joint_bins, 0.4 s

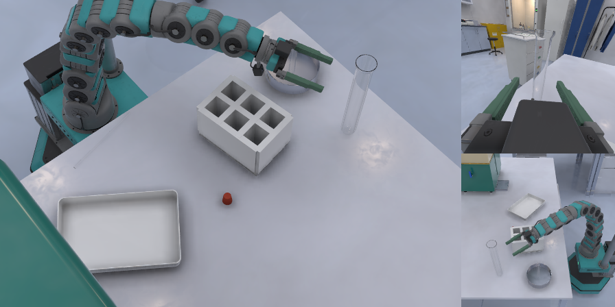R joints -41 4 6 19 -35 5 23, 671 377 968, 83 51 -21, 52 -85 -1, 80. Torso joints 183. Camera 1335 -492 2391, -38 33 -86, 64 77 1

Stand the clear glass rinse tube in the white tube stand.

132 129 126 128 129 126 130 255 128
